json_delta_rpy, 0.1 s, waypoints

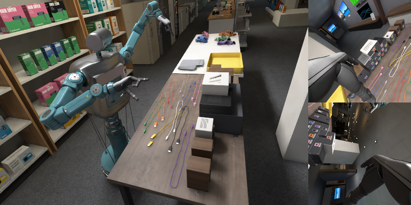R 573 -186 418, 95 14 -29, 5 83 55, 72, tips 15 -12 123, 16 105 124, 6 44 74. L 362 437 537, 0 0 -100, -100 0 0, 72, tips 15 12 123, 16 -106 124, 6 -44 74. Base. Camera 1116 -800 830, -52 67 -52, 83 55 -12

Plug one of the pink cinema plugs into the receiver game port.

{"right": {"position": {"x": -29.6, "y": -55.5, "z": -102.2}, "rotation": {"roll": 1.8, "pitch": 25.9, "yaw": -9.8}, "thumb": {"thumb_x": -0.2, "thumb_y": 0.3, "thumb_z": 0.1}, "index": {"index_x": 0.2, "index_y": 0.1, "index_z": 0.4}, "middle": {"middle_x": -0.4, "middle_y": -0.5, "middle_z": 0.5}}, "left": {"position": {"x": -0.4, "y": -0.5, "z": 0.9}, "rotation": {"roll": 0.1, "pitch": 0.0, "yaw": 0.1}, "thumb": {"thumb_x": 0.0, "thumb_y": -0.3, "thumb_z": 0.1}, "index": {"index_x": 0.1, "index_y": -0.1, "index_z": 0.4}, "middle": {"middle_x": 0.0, "middle_y": 0.0, "middle_z": -0.1}}}
